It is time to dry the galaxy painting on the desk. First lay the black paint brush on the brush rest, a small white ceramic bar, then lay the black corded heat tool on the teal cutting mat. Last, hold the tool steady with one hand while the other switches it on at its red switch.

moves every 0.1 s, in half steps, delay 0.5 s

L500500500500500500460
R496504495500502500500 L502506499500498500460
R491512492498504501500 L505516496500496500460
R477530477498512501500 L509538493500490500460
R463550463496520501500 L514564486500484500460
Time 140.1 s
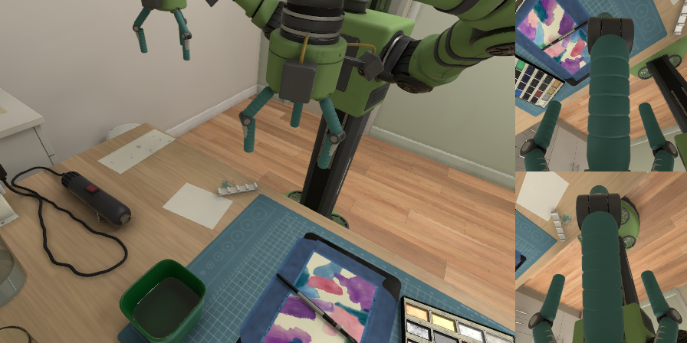C540 R455558415500600500428500570102e457515484 L515559332500600500428500570102e582515349

R450568450494526502500 L519586480500478500476
R441578442492530503500 L523598477500474500500
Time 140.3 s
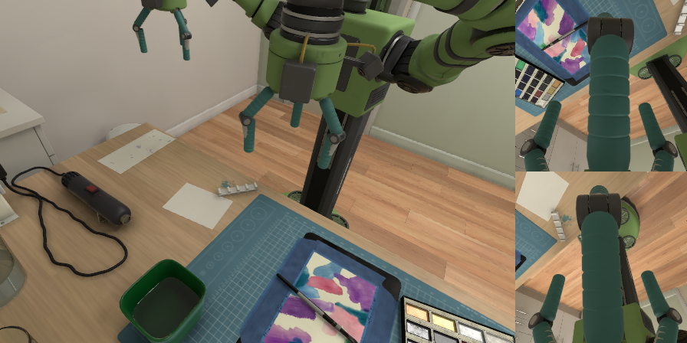C540 R455558415500600500428500570102e457515484 L515559332500600500428500570099e582515349

R437580440492532503500 L524600479500474500500e527534479
R437580440492532503500 L525600480500474500500e524534481
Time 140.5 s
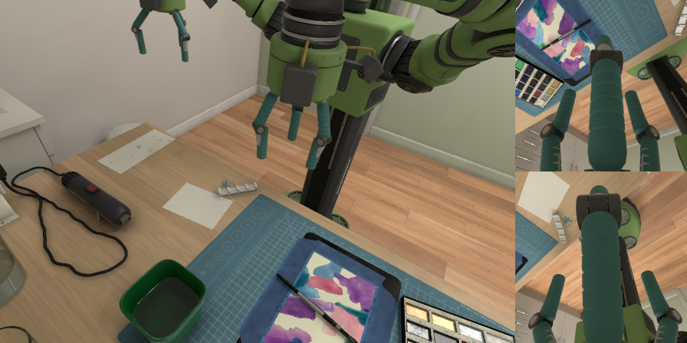C540 R454559414500600499430500571102e457515483 L515561332500600500427500569053e582515349

R439580442492532503500 L527600479500474500500e522534483
R439580442492532503500 L525600477500472500500
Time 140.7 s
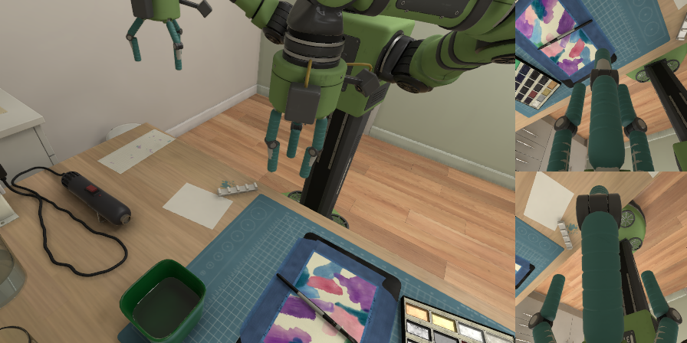C540 R452562412499600499433501574102e456516481 L516565331500600500425500566040e584517347

R440580440492532503500 L525602477500472500500
R439582439491532505500 L524602479500474500500
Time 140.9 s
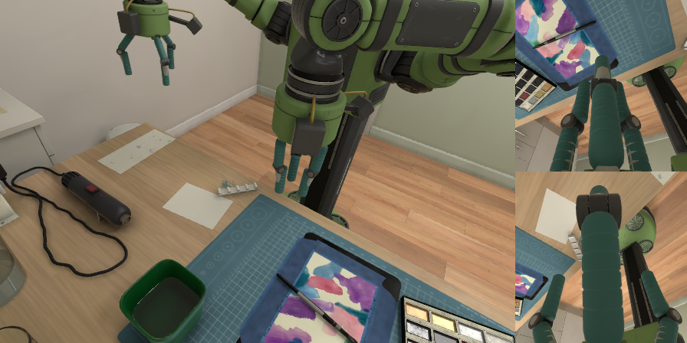C540 R446571406498600496442502581102e455519478 L519576329500600500419500558026e586520345

R439582439491532505500 L524602479500474500500
R437580440491532505500 L524600479500474500500
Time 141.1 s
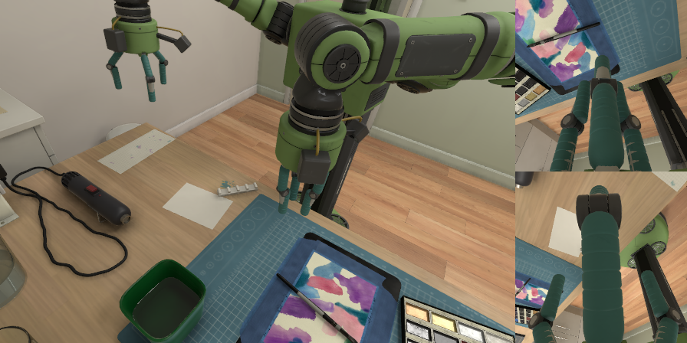C540 R441576402498600495448503585102e454523474 L520582327500600500416500553026e588523343

R439578442492532503500 L522594483500478500500
R440576443492530503500 L517586486500484500500e507548489
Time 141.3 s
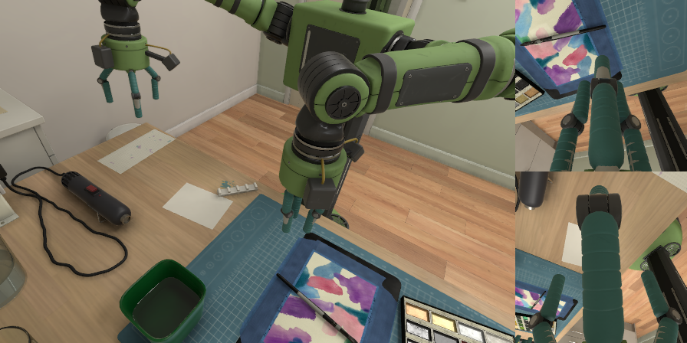C540 R435585395496600493459504591102e453526469 L523593325500600500410500544026e590527342

R452562452494526505500 L509568493500490500500
R466544466495518504500 L505548496
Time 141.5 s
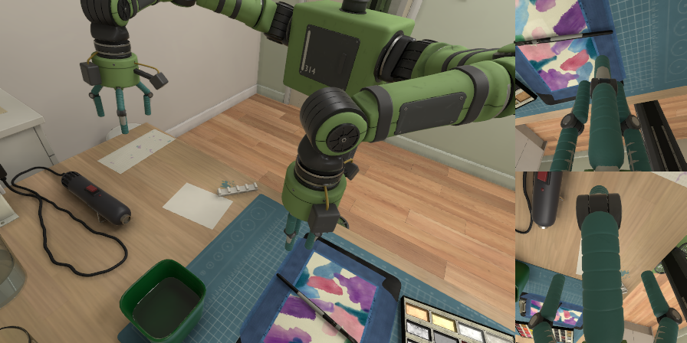C540 R431590391495600492466506594102e453531463 L525600324500600500408500538026e591531340

R481524479497510502500 L502524499
hold
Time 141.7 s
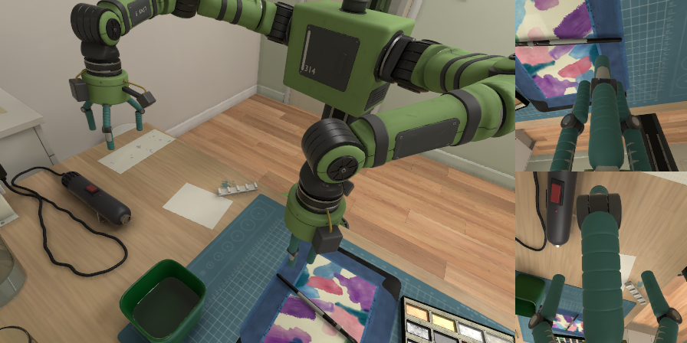C540 R425598386493599490475508596102e454536457 L527609322500600500405500531026e592535339

R498502497498502501500
hold
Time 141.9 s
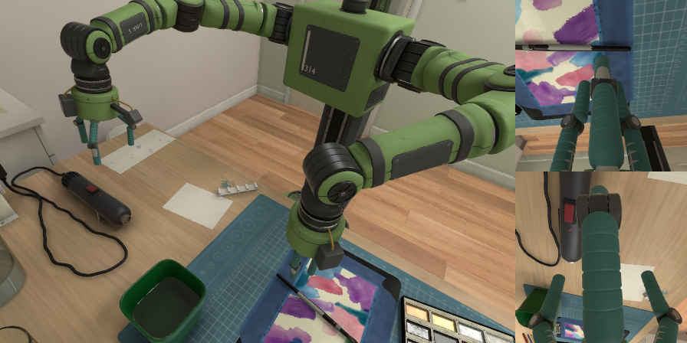C540 R420604381491599489484509598102e457542449 L529617320501600500403500525026e592539338

hold
L500502500
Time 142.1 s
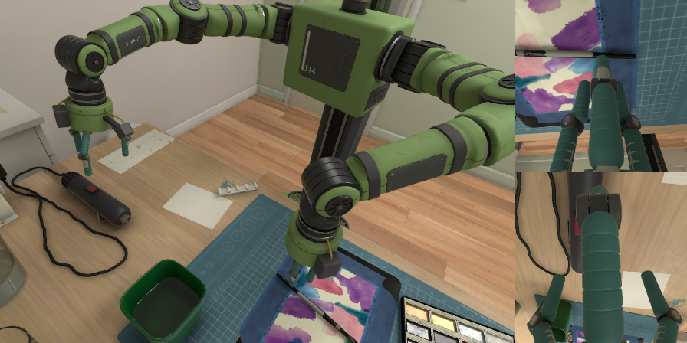C540 R416610377489599489492511599102e460547443 L529623320501600501403500523026e592542337

L500506500
L498514501
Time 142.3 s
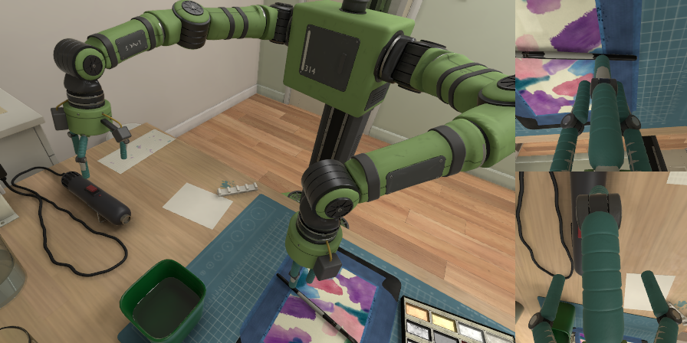C540 R415610377489599488492511599102e461549441 L529624320500600500403500523026e592543337

L498526501
L498538501
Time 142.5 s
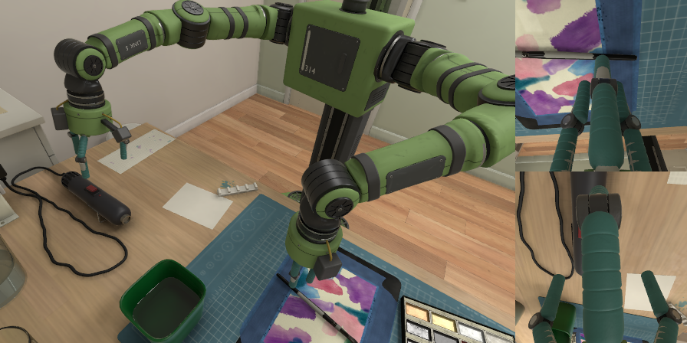C540 R415611377489599488493511599102e461549441 L529624320500600500403500523026e592543337

L500542500
L500538500
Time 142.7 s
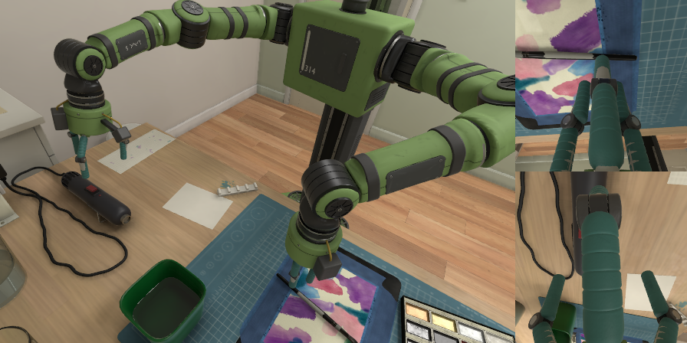C540 R415611377489599488493511599102e461549441 L529624320500600500403500523026e592543337

L500528500
L500522500
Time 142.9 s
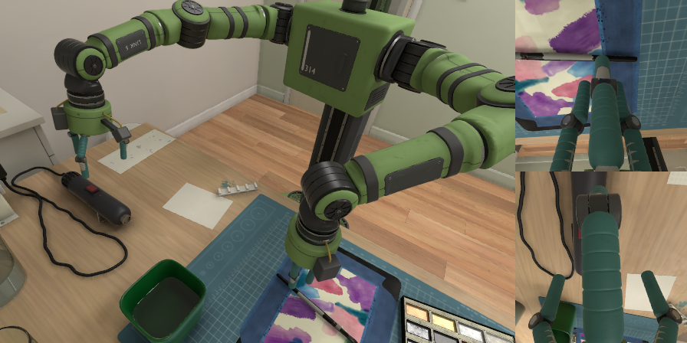C540 R415610377489599488493511599102e461549441 L529625320500600500403500523026e592543337

L500514500
L500508500
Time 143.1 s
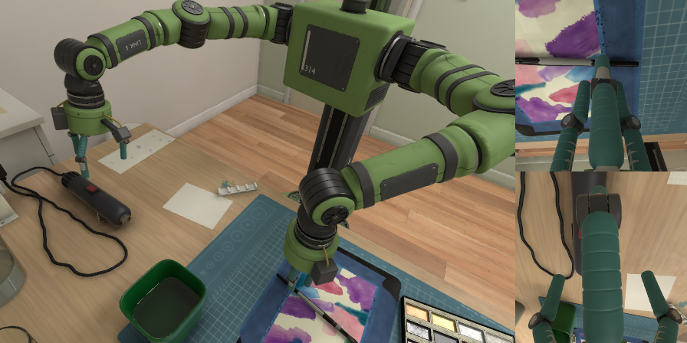C540 R415610377489599488493511599102e461549441 L529629320500600500403500523026e591544337

hold
hold
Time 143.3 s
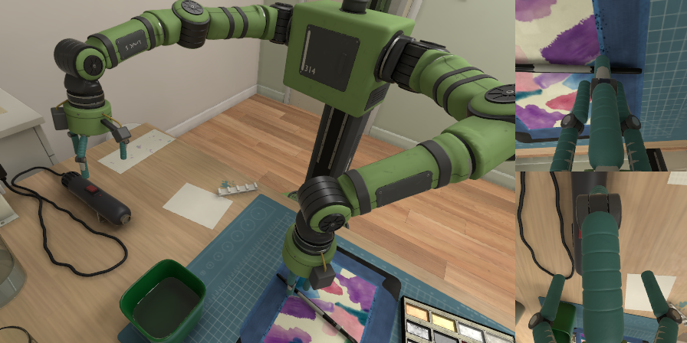C540 R415611377489599488493511599102e461549441 L529631320501600500403500523026e590546337

hold
L501502502
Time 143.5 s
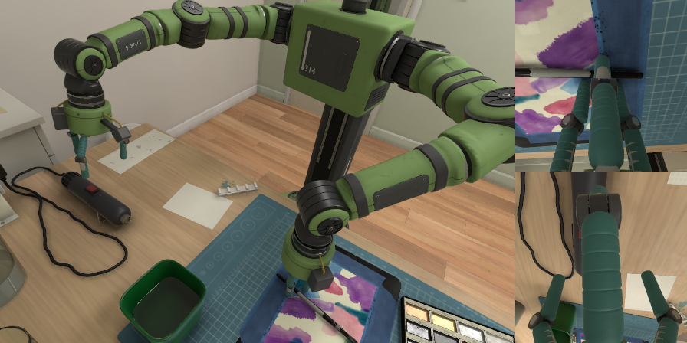C540 R415610377489599488493511599102e461549441 L529634320500600500403500523026e590547337

L500504500
hold
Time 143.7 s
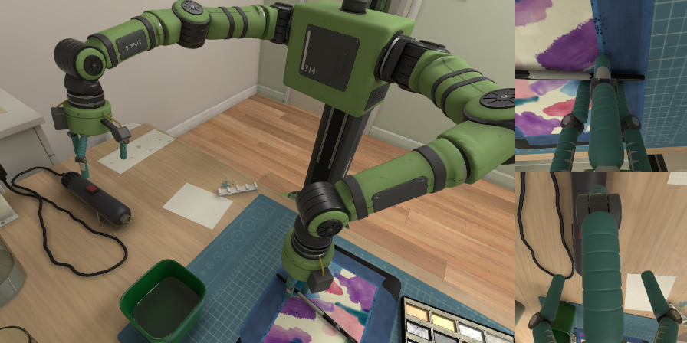C540 R415610377489599488493511599102e461549441 L529634320500600500403500523026e590548337

L500506500
hold
hold
L500506500500500500474
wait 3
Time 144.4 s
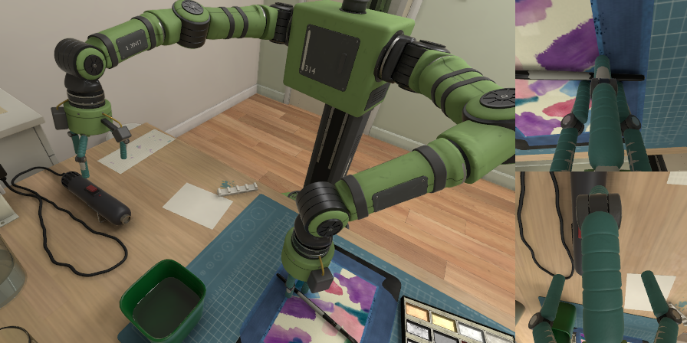C540 R415610377489599488493511599102e461549441 L529634320500600500403500523026e590548337

hold
hold
hold
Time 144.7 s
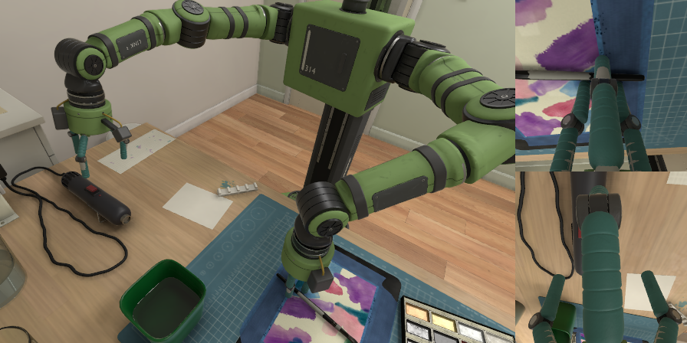C540 R415610377489599488493511599102e461549441 L529634320500600500403500523026e590548337

L502504499
L502500499
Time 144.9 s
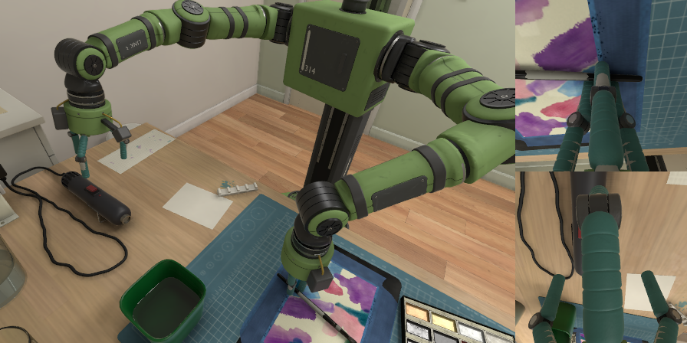C540 R415610377489599488493511599102e461549441 L529635320500600500403500523014e590548337

L502492499
L502476499
L500454500
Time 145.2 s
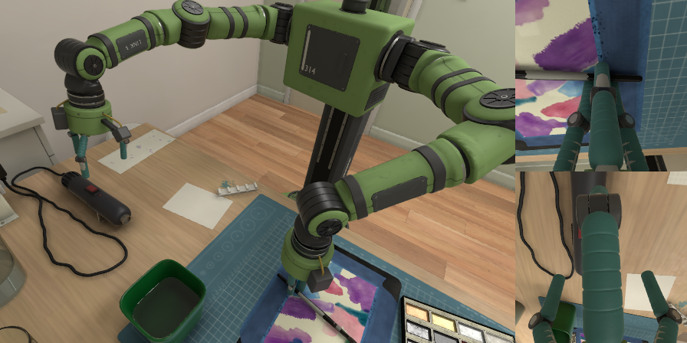C540 R415610377489599488493511599102e461549441 L529635320500600500403500523013e590548337

L500448500
L498456501
L500474500
L500488500
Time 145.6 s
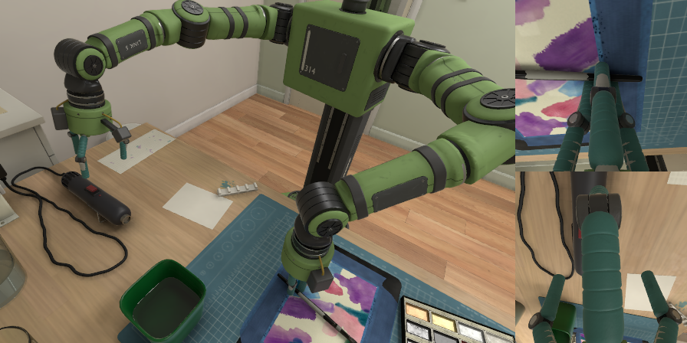C540 R415611377489599488493511599102e461549441 L529635320500600500403500523013e590548337

hold
hold
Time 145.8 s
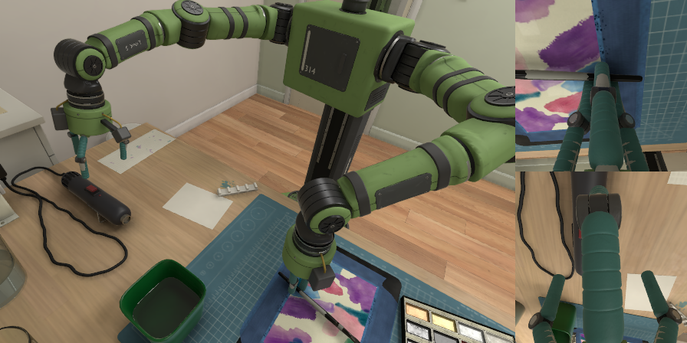C540 R415611377489599488493511599102e461549441 L529631320500600500403500523013e591546337

hold
R500500500500502500500 L495498509500502500500
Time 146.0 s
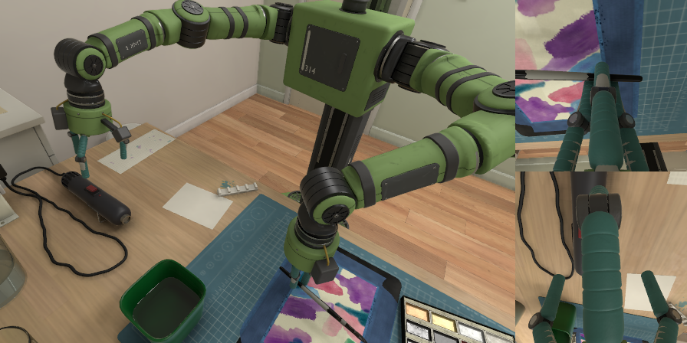C540 R415610377489599488493511599102e461549441 L529627320500600500403500523013e592544337

R500502500497506500500 L487494526500506500500e490486503
R500504500496512501500 L471486556500512500500
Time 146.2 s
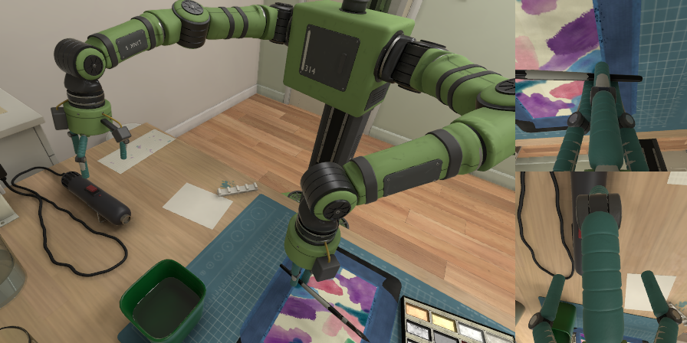C540 R415610377489599488493511599102e461549441 L529625320500600500403500523013e592544337

R498506501494518499500 L459478583500516500500
R500506500493522498500 L448474608500520500500
R499506498492524499500 L444474616500520500500
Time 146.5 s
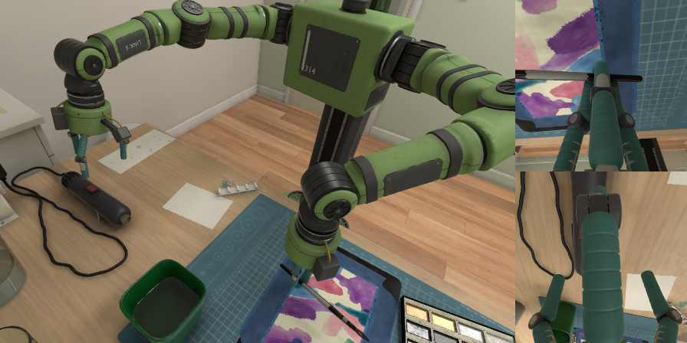C540 R415610377489599488493511599102e461549441 L529625320500600500403500523013e592544337

R499508498492524499500 L443478619502522499500
R499508498492524499500 L442482620502522499500e434478519
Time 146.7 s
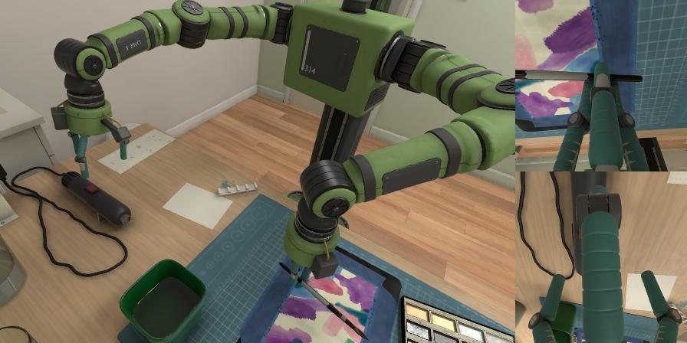C540 R415611376489599488494512599102e461549441 L528625322500600500403500524013e592543337

R498508501492524499500 L442486620503522500500e427480524
R498508501492524499500e491488512 L440490621501522502500
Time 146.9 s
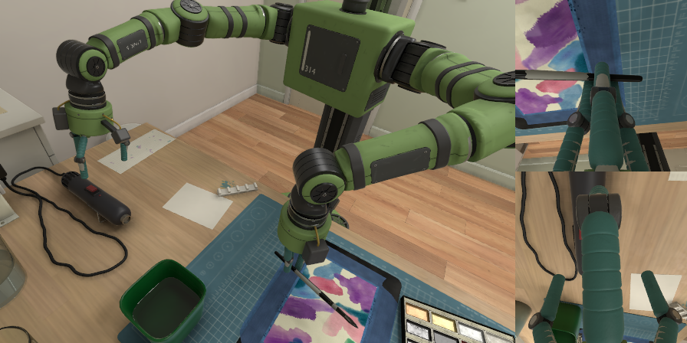C540 R415611377488598487499513599102e460549443 L525623328500600500404500529013e590541338

R500508500492524499500e494486512 L442494620501522502500
R500508500492526499500e494488512 L441500623500522500500
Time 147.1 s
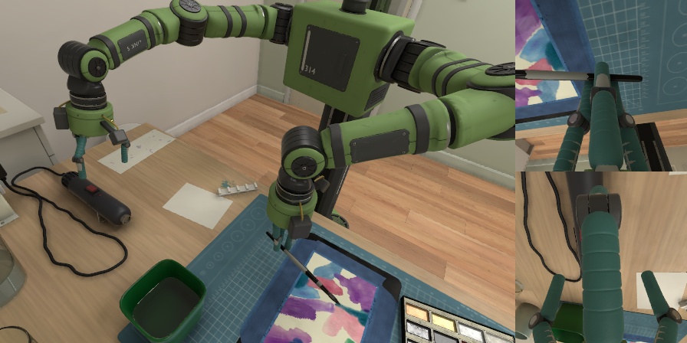C540 R415612377487598485506516599102e459548444 L520621338500600499406500535013e586539339

R500508500492526499500e493494513 L443506621500522500500
R500508500493526501500e493498511 L440508621500522500500
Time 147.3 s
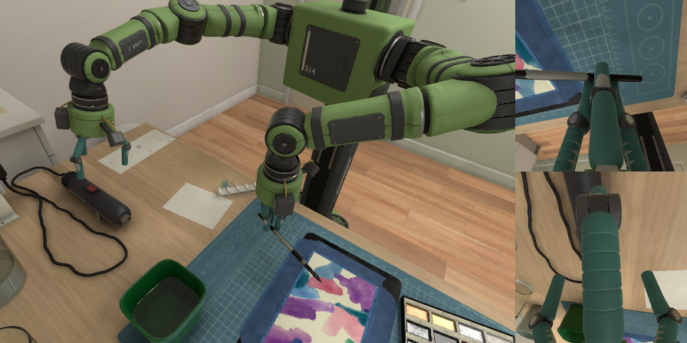C540 R415612376486598484514518597102e458548445 L515619349500600500409501541013e580537340

R500510500493524501500e494498512 L442512617501522502500
R499508498492524499500 L446518612501520502500
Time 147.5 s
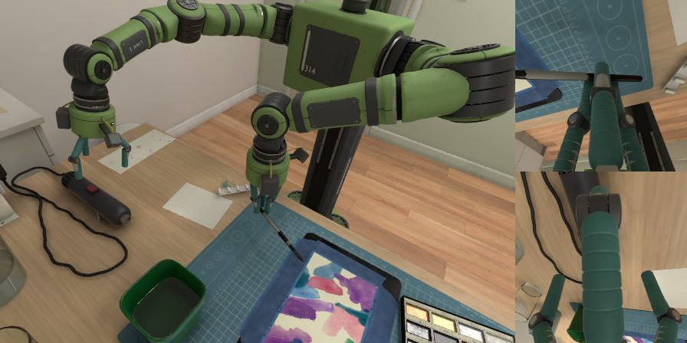C540 R415613376485597482521521596102e457547447 L510618360500600500412500547013e573536343

R499508498492524499500 L458530589501516502500
R499508498492522499500 L468538563500512500500
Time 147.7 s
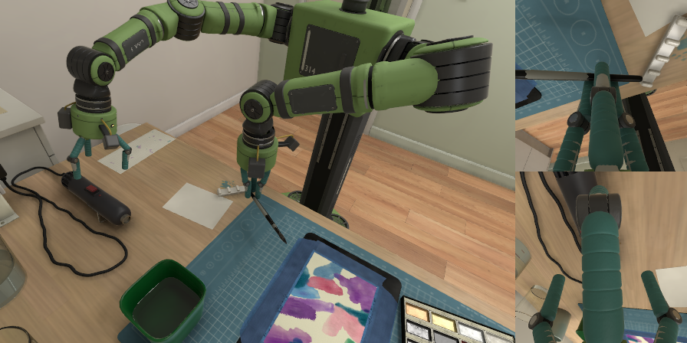C540 R415614376484597481528523593102e457546448 L505618370500600500415500553013e565535346

R500506500494516499500 L483536534
R500504500496510501500 L493528513
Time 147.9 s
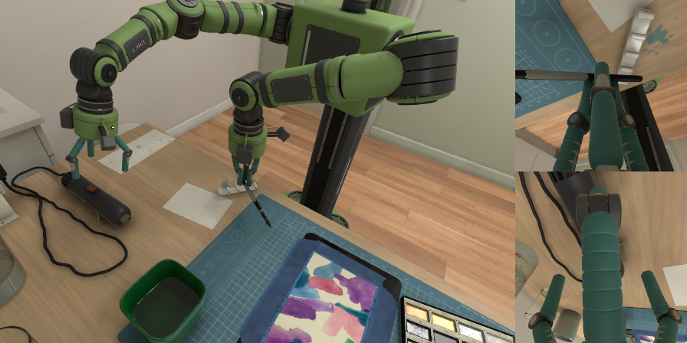C540 R415615376483596480536525590102e456546449 L500618381500600499419501559013e557535351

R500500500498506501500 L498516504
L500506500501500502500
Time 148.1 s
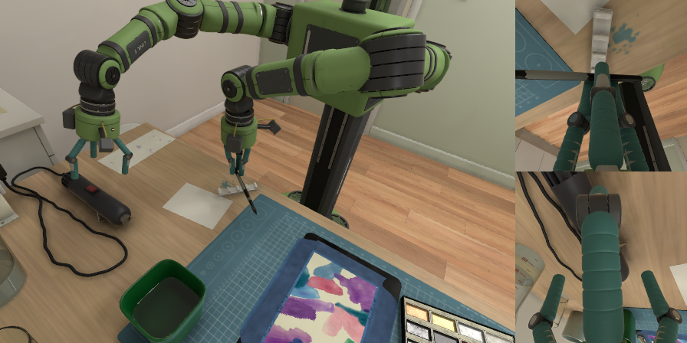C540 R415615376481596479542527586102e456546450 L495620391500600500423500564013e549536357

hold
R500500500
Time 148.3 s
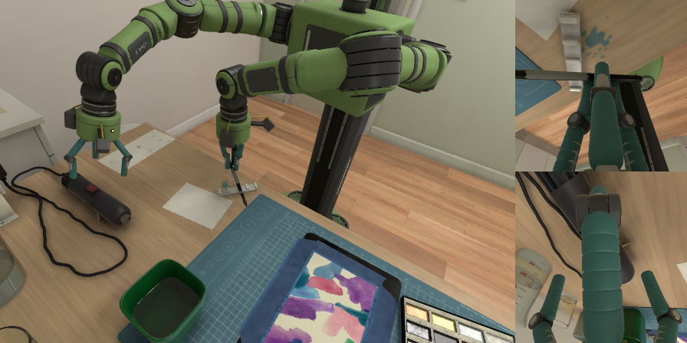C540 R415616376480595478549529582102e456546450 L492623398500600500426501567013e544539361

hold
L500502500
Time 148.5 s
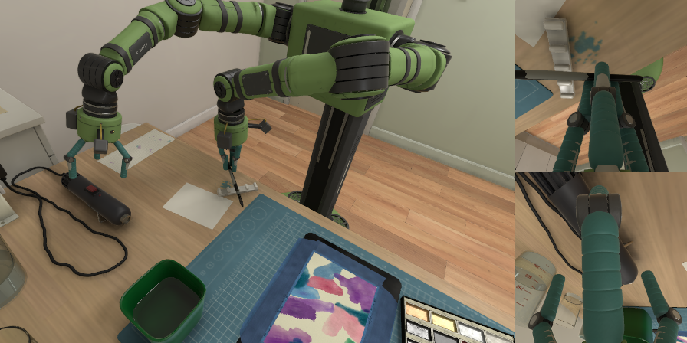C540 R414616376479595477552531580102e455545451 L491626400501600500427501568013e542541362

L500504500
L500510500
